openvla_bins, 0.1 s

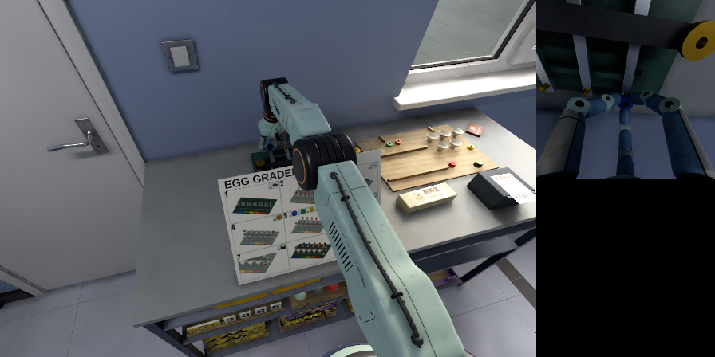R 8 -124 963, -4 52 85, -98 -20 7, 16, tips 0 -16 145, 14 7 145, -14 7 145. Base. Head -15 48. Camera 704, 0 -67 -74

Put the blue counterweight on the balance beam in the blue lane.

127 129 129 128 128 128 1 128 128 128 128 128 128 128 128 128 128 128 128 128 128
